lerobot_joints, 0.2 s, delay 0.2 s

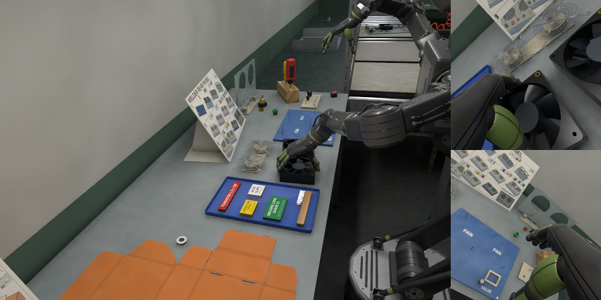R joints 148 67 -113 123 95 -83 53, 397 -265 334, 0 -1 -100, 100 2 0, 96, tips 15 -12 123, 21 106 124, 4 106 125, -13 107 122, -28 104 102. L joints 91 55 -113 118 40 -61 84, 476 216 27, -1 0 -100, -100 -4 1, 96, tips 17 23 117, 21 -112 121, 4 -108 124, -13 -108 121, -28 -103 103. Torso joints 423. Base. Camera 302 1297 690, 34 -82 -47, -93 -35 -7
{"right_j1.pos": 147.7, "right_j2.pos": 67.1, "right_j3.pos": -112.7, "right_j4.pos": 123.1, "right_j5.pos": 95.0, "right_j6.pos": -82.6, "right_j7.pos": 53.0, "right_grip.pos": 100, "right_thumb_x.pos": 15.0, "right_thumb_y.pos": -12.0, "right_thumb_z.pos": 123.1, "right_index_x.pos": 21.1, "right_index_y.pos": 105.6, "right_index_z.pos": 124.2, "right_middle_x.pos": 3.9, "right_middle_y.pos": 106.3, "right_middle_z.pos": 125.3, "right_ring_x.pos": -12.5, "right_ring_y.pos": 106.7, "right_ring_z.pos": 121.6, "right_little_x.pos": -28.1, "right_little_y.pos": 104.4, "right_little_z.pos": 102.2, "left_j1.pos": 90.5, "left_j2.pos": 54.7, "left_j3.pos": -112.6, "left_j4.pos": 118.3, "left_j5.pos": 40.2, "left_j6.pos": -61.4, "left_j7.pos": 84.5, "left_grip.pos": 100, "left_thumb_x.pos": 16.9, "left_thumb_y.pos": 23.1, "left_thumb_z.pos": 117.3, "left_index_x.pos": 20.8, "left_index_y.pos": -111.8, "left_index_z.pos": 120.9, "left_middle_x.pos": 3.8, "left_middle_y.pos": -108.3, "left_middle_z.pos": 124.3, "left_ring_x.pos": -12.7, "left_ring_y.pos": -107.8, "left_ring_z.pos": 121.4, "left_little_x.pos": -28.4, "left_little_y.pos": -103.2, "left_little_z.pos": 102.9, "t1.pos": 422.7, "forward.pos": 0.0, "left.pos": 0.0, "turn_left.pos": 0.0}

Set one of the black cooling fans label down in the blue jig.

{"right_j1.pos": 148.0, "right_j2.pos": 67.2, "right_j3.pos": -112.9, "right_j4.pos": 123.2, "right_j5.pos": 95.1, "right_j6.pos": -82.6, "right_j7.pos": 53.1, "right_grip.pos": 100, "right_thumb_x.pos": 14.9, "right_thumb_y.pos": -12.0, "right_thumb_z.pos": 123.1, "right_index_x.pos": 21.1, "right_index_y.pos": 105.6, "right_index_z.pos": 124.3, "right_middle_x.pos": 3.9, "right_middle_y.pos": 106.3, "right_middle_z.pos": 125.3, "right_ring_x.pos": -12.6, "right_ring_y.pos": 106.7, "right_ring_z.pos": 121.6, "right_little_x.pos": -28.2, "right_little_y.pos": 104.3, "right_little_z.pos": 102.2, "left_j1.pos": 96.2, "left_j2.pos": 54.5, "left_j3.pos": -111.7, "left_j4.pos": 120.2, "left_j5.pos": 46.7, "left_j6.pos": -64.4, "left_j7.pos": 82.3, "left_grip.pos": 100, "left_thumb_x.pos": 12.3, "left_thumb_y.pos": 17.5, "left_thumb_z.pos": 118.8, "left_index_x.pos": 20.8, "left_index_y.pos": -101.5, "left_index_z.pos": 124.0, "left_middle_x.pos": 4.0, "left_middle_y.pos": -100.7, "left_middle_z.pos": 125.6, "left_ring_x.pos": -11.7, "left_ring_y.pos": -101.8, "left_ring_z.pos": 122.5, "left_little_x.pos": -27.4, "left_little_y.pos": -102.7, "left_little_z.pos": 103.6, "t1.pos": 422.8, "forward.pos": 0.0, "left.pos": 0.0, "turn_left.pos": 0.0}
